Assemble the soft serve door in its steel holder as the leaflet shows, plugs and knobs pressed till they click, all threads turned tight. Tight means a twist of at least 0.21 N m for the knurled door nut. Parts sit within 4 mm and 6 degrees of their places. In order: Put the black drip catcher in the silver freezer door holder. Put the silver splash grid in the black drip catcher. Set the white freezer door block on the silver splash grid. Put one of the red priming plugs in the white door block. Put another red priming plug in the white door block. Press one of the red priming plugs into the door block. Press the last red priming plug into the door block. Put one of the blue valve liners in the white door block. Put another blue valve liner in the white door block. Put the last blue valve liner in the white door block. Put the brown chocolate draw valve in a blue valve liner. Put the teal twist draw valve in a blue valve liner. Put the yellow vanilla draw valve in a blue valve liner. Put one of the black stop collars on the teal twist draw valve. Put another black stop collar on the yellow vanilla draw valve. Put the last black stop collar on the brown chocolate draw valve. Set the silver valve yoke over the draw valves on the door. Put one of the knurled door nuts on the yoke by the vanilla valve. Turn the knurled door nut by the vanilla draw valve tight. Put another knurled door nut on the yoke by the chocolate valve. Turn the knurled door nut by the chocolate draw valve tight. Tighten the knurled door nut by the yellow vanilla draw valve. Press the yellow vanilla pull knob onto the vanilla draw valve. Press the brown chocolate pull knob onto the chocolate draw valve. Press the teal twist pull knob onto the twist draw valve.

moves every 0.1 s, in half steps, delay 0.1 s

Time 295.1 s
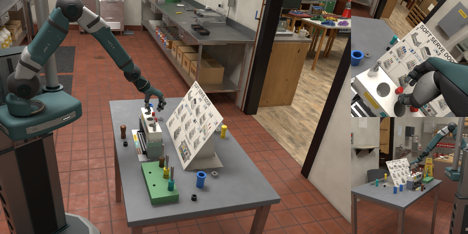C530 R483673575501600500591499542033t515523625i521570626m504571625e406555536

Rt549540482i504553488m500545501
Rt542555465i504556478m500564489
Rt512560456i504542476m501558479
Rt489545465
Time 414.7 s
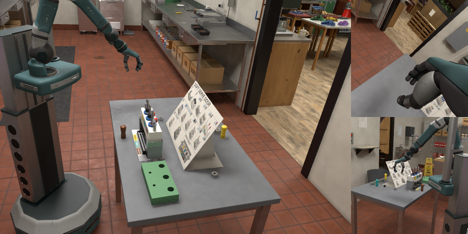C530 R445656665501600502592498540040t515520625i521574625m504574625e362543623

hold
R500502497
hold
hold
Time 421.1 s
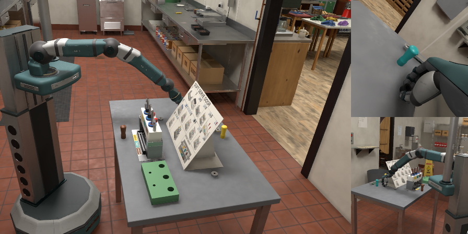C530 R527715637501600500599499510016t516530624i522561625m504560625e424615622

Rt500508498i499494498
hold
hold
R500480500t500509498
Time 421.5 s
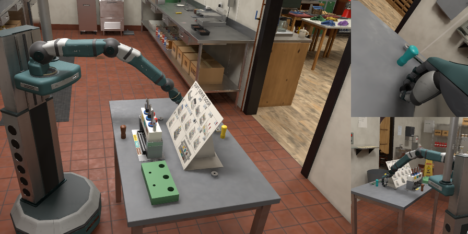C530 R527715637501600500599499510015t516530624i521560625m504560625e424615622

R500454500
R498418499i500494498
R498388499t501510497
R500370500i499493498m500497499
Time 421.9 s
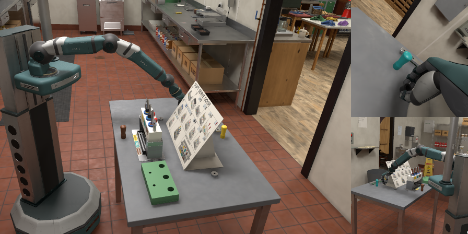C530 R527705637501600500599499510015t515530624i521560625m504560625e423607622

R500364500i499493498
R498364499
R496366492
R484376469500504503500
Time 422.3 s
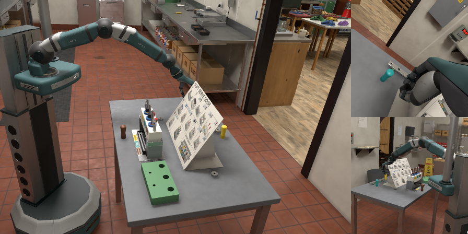C530 R526677637501600500599499510015t516531624i521561625m504560625e417589621

R469392443502510501500
R453430412500514500500
R441468389500516500500
R438492381500520500500
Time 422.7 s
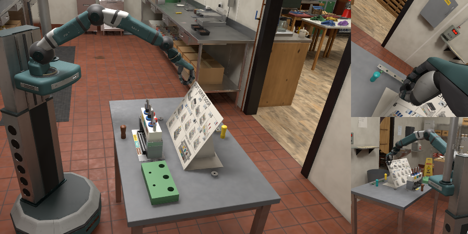C530 R520655626501600500600499504015t516531624i521561625m504560625e408573617

R436500377499520502500
R435504374499522502500
R434504373499522502500
R434504373499522502500
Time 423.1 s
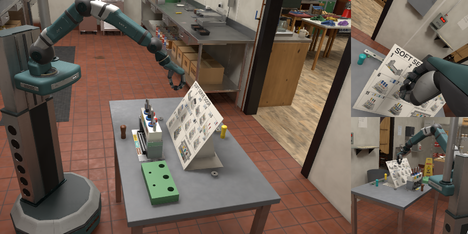C530 R507653601502600500599498490015t516531624i521561625m504560625e399563608

R434502373499524502500
R434504373500524500500
R435504374500524500500
R442506385500522500500
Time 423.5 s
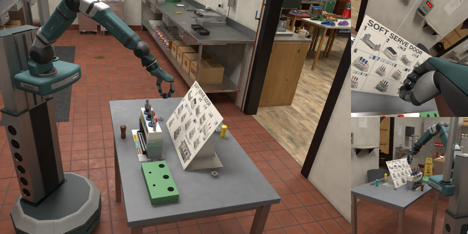C530 R494654575502600500596498473015t516531624i521561625m504560625e391558599

R448512403499518502500
R465516432499512502500
R481518461500508500500
R491512482
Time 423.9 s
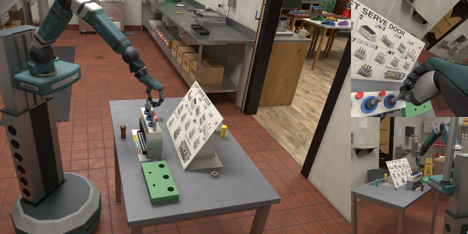C530 R484655556501600500592499460015t516531624i521561625m504560625e387557593

R496506492
R498502496499500502500
hold
hold
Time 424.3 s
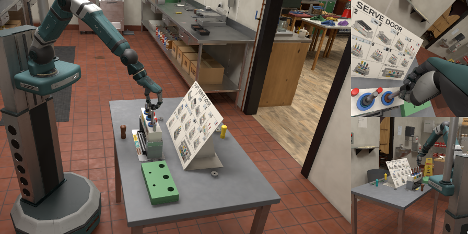C530 R483657553501600500591499459015t516531624i521561625m504560625e387557592

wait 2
R499504502
R499508504500500497500
R501510506t500509497m501496498
R500512503
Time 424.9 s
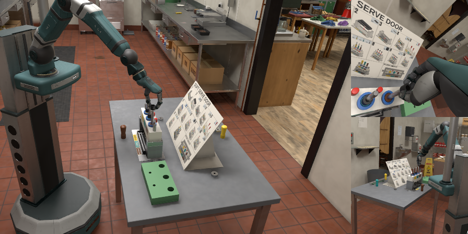C530 R483657553502600500591498459015t516531624i521561625m504560625e387557592

R499514502
R500514500
R500514500
R500514500
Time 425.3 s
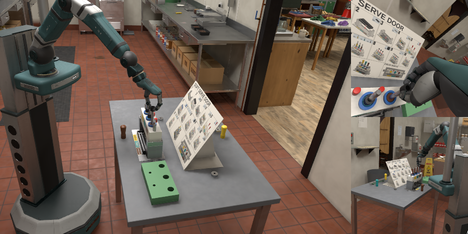C530 R483660554502600500591498459015t516530624i521560625m504559625e388558592

R500514500
R500512500
R500512500
R498514499
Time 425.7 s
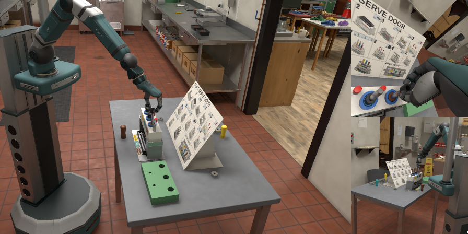C530 R483662554502600500591498459015t516530624i521560625m504559625e389559591

R498514499
R500514500
R500512500
R500512500
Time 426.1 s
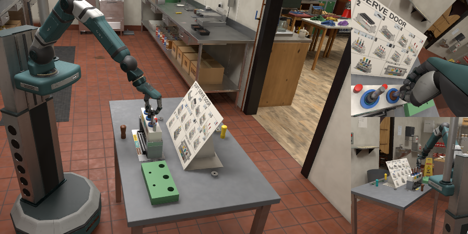C530 R483665554502600500591498459015t516530624i521560625m504559625e390560591

R498514499
R498514499
R500514500
R500512500
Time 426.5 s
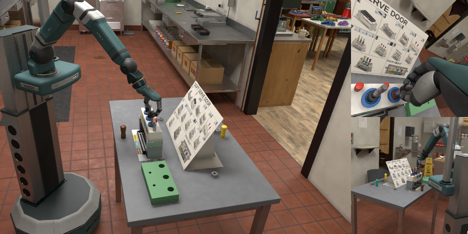C530 R483667554502600499591498459015t516530624i521560625m504559625e391561590

R500512500
R500514500
R500514500
R500512500
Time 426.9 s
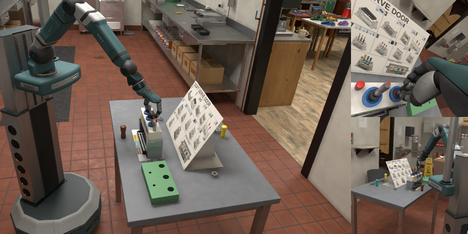C530 R483669554502600499591498459015t516530624i521560625m504559625e392562590

R500512500
R500514500
R500514500
R500514500
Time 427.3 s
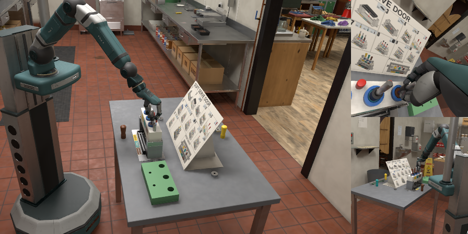C530 R483672554502600499591498459015t516530624i521560625m504559625e393563590

R500514500
R500512500
R500512500
R500514500
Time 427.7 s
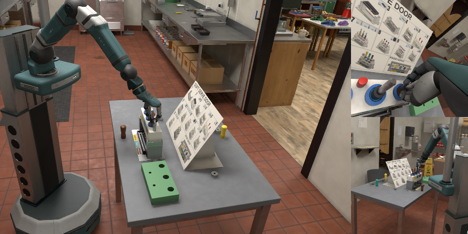C530 R483674554502600499591498459015t516530624i521560625m504559625e395564589

R500514500
R500512500
R498512499
R500510500
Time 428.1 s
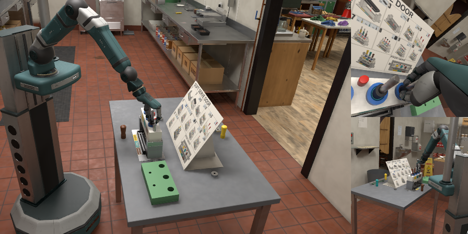C530 R483677554502600499591498459015t516530624i521560625m504559625e396565589

hold
R500508500
hold
R500502500
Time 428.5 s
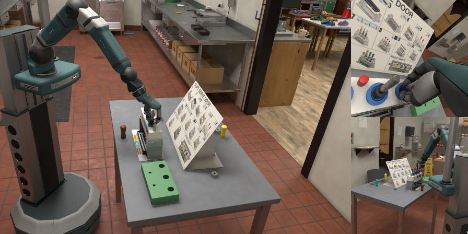C530 R483677554503600499591497459015t516530624i521560625m504559624e396565589

hold
R500504500
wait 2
Rt500510498m500498500
Rt500505499i500497499m500499500
Rt500500499i500499500m500499500
Rt500498500i500502500m500502500
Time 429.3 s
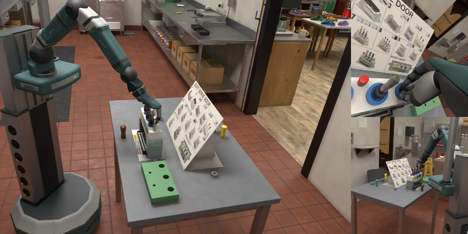C530 R483677554502600499591498459015t515530624i521560625m504560625e396565589

Rt500496500i500504500m500504500
Rt500490501i500513500m500513500
Rt500490500i500512500m500512500
Rt500495500i500508500
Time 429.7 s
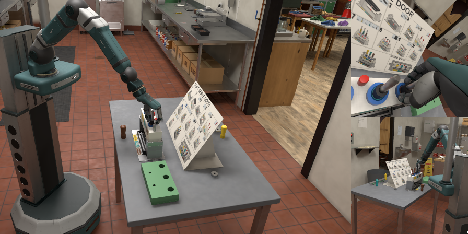C530 R483677554502600500591498459031t515523624i521569626m504568625e396565589

Ri500502500
Rt500501500
hold
R500490500
R500472500
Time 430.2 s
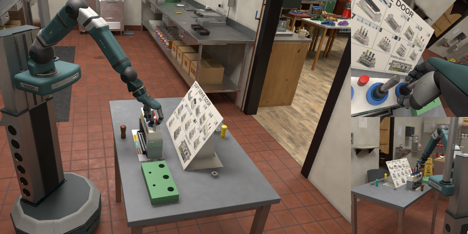C530 R483677554502600500591498459039t515520624i521573625m504573625e396565589

R499440502
R496406502
R486390517
R464396543500496500500
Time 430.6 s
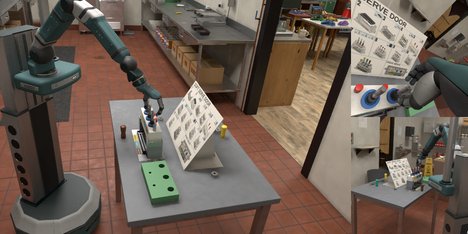C530 R483661554503600499591497459038t515520624i521573625m504573625e390559591

R444432571500492500500t500495500i500505500m500505500
R426480592502490501500
R420514603502486501500
R418528606500484503500
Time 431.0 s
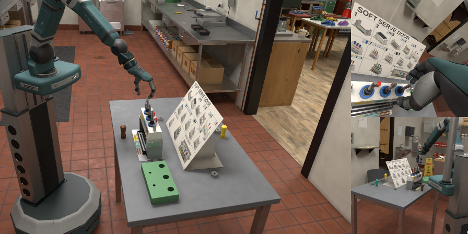C530 R470650570503600500593497464047t515516624i521577626m504578625e375548600

R419534607502482501500
R422540610502482501500
R431550612502480501500
R447566612502476501500
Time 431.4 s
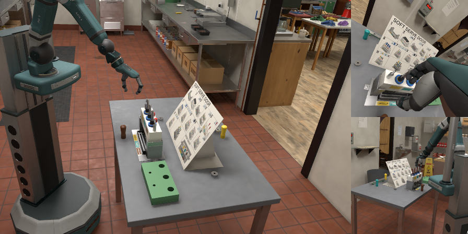C530 R453657591503600500597497477048t515515624i521578625m504578625e363543607

R462580609502474501500
R475592606502474501500
R484594598502476501500
R488586586502478501500
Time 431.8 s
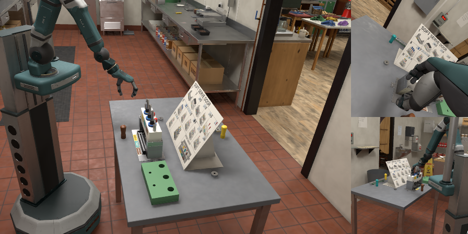C530 R445673612503600500600497494048t515515624i521578625m504578625e369544611

R492568569502482501500
R495546547501488498500
R497528529501494498500
hold
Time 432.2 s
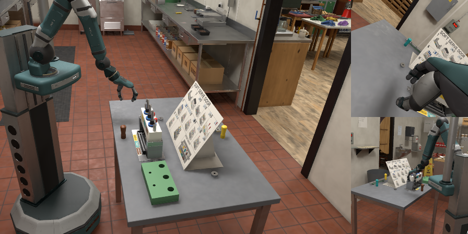C530 R443685623503600500600497505048t515515624i521578625m504578625e382551616

hold
hold
hold
B500500498
B500500491
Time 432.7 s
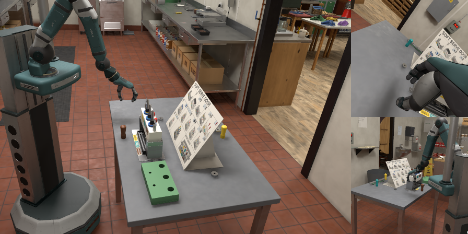C530 R443686624503600501600497506048t515515624i521578625m504578625e384552616

B500500480
B500500468
B500500458
B500500449
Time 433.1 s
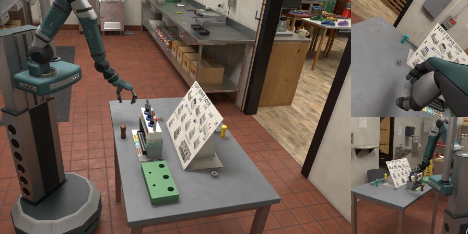C530 R443686616503600501600497499048t515515624i521578625m504578625e384552613

R498502499 B500500442
R499502497 B500500435
B500500428
B500500423
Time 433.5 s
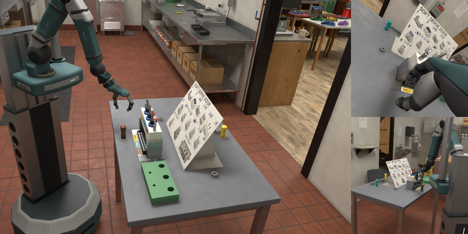C530 R441686596503600500598497481048t515515624i521578625m504578625e382552604

B500500420
B500500419
B500500418
B500500419
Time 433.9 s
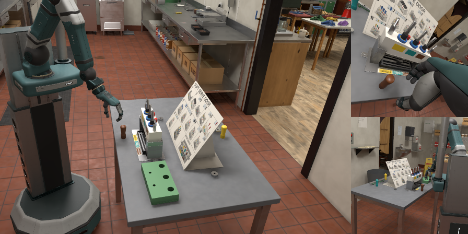C530 R432686569503600500591497459048t515515624i521578625m504578625e377552591

B500500421
B500500426
B500500432
B500500439
